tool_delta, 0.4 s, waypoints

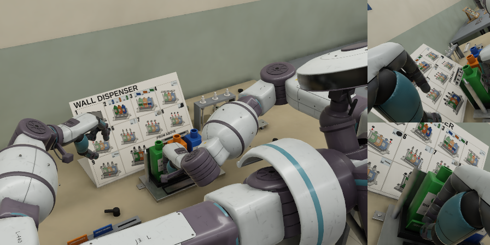R -68 807 1014, -23 91 35, -27 -40 87, 0, tips 21 47 153, 25 65 155, 8 55 79. L -263 655 956, 23 87 43, -43 49 -76, 25, tips 22 -27 153, 22 -89 155, 9 -54 93. Base. Camera 1671, -1 52 85, 100 2 0

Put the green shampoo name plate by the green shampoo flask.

R499498504501501502500t503514495i503486494m500500500 L500500500500499500501t500500500i500500500m500500500 B499500500
